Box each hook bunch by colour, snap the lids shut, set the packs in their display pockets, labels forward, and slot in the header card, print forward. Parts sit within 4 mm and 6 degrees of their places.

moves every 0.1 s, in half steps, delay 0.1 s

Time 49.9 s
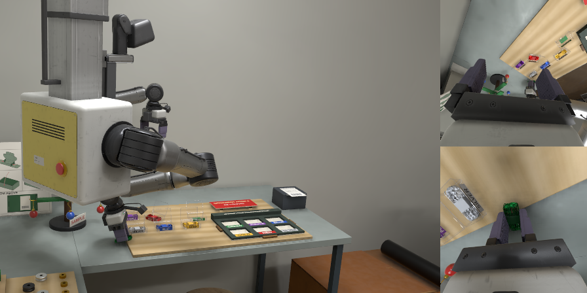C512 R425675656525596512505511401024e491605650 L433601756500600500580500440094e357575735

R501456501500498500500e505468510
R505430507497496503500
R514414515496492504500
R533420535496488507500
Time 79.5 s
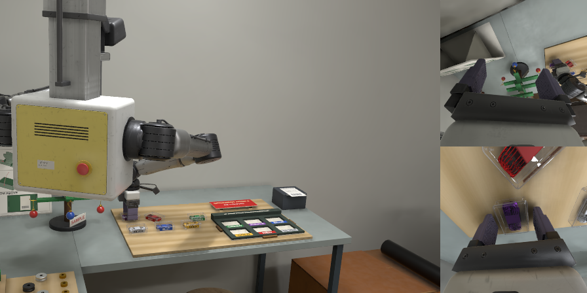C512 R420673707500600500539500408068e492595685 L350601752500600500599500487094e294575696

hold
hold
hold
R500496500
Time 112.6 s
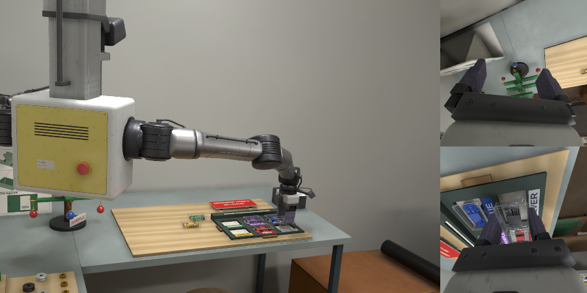C512 R574667707500600500539500408051e543584641 L350601752500600500599500487094e294575696

R501528501506502487500
R497524497505500488500
R496512496
R497508497497500503500
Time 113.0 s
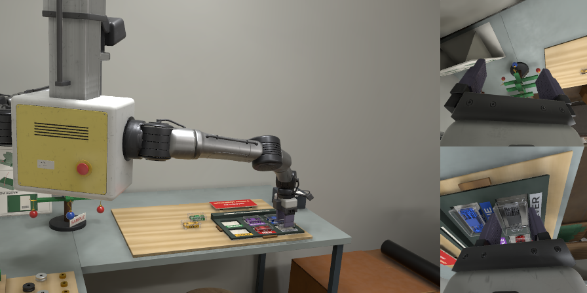C512 R574670707507600503539500408051e543585640 L350601752500600500599500487094e294575696

R499514499495500509500
R499516499494500510500
R499516499496500507500
hold
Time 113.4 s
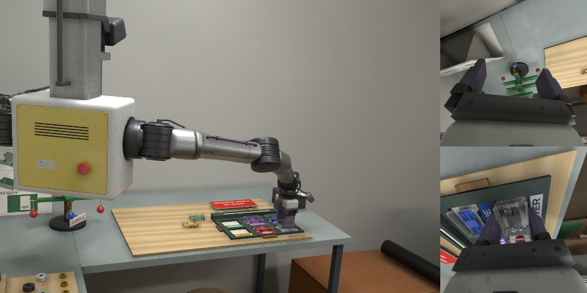C512 R574672707501600501538501408051e542587642 L351601752500600500599500487094e294575696

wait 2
R499504499
R500502497
R500504497
R500508497
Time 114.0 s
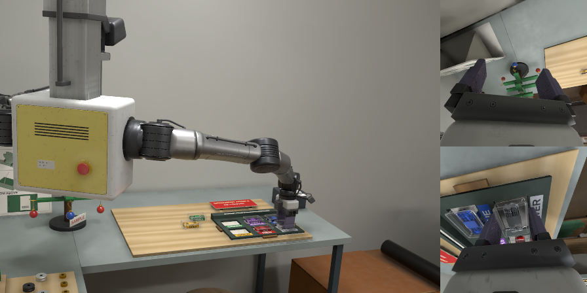C512 R574672707500600501538501408051e542588642 L350601752500600500599500487094e294575696

hold
hold
R500502500497500500500
R501496501
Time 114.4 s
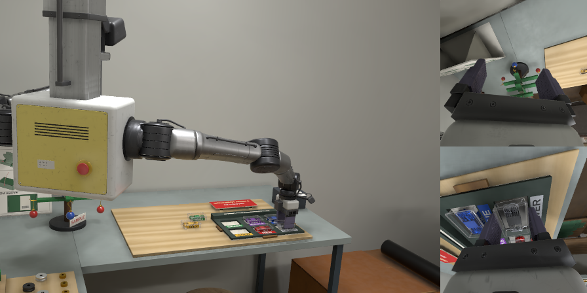C512 R574672707500600501538501408051e542588642 L350601752500600500599500487094e294575696

hold
R501498501
R501504501
R500510500
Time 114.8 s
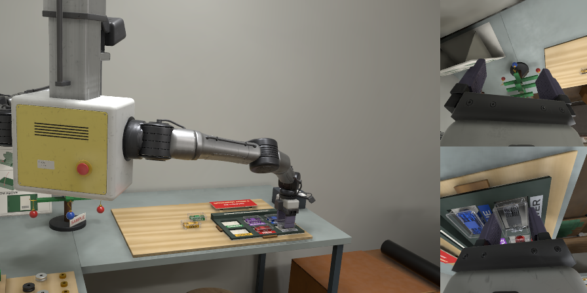C512 R575672707500600500538500408051e541588643 L350601752500600500599500487094e294575696

hold
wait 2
R500500497
R500494494
hold
